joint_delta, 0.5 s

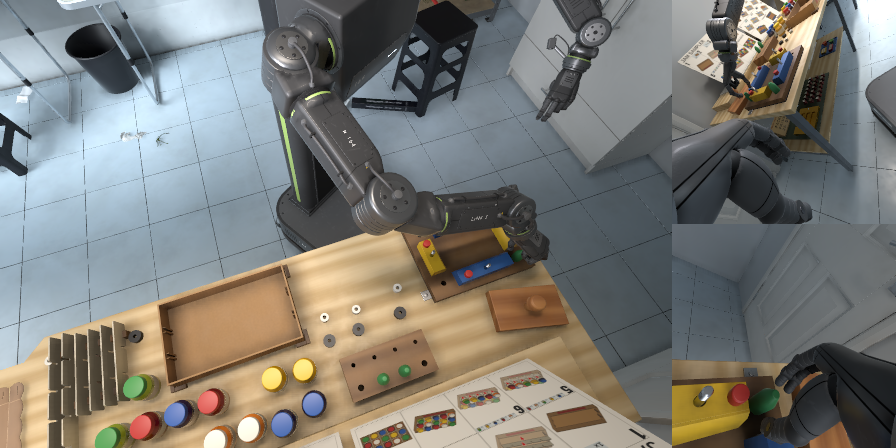R joints 72 19 -97 72 45 -47 56, 625 -24 30, 1 1 -100, 96 28 1, 34, tips 12 16 104, 20 62 105, 5 63 105, -9 34 53, -18 34 49. L joints 87 74 -112 85 132 -54 -86, 459 381 75, 0 1 -100, -25 97 1, 50, tips 13 -8 105, 20 -71 105, 5 -70 106, -8 -34 55, -18 -33 50. Torso joints 676. Base. Camera 497 -561 845, -29 33 -90, 76 65 -1

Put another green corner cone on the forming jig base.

R526718502801463429557501t500500500i500500500m500499500r500500502l500499501 L499499500498501500498501t500500500i500500500m500500500r500500500l500500500 B500500500
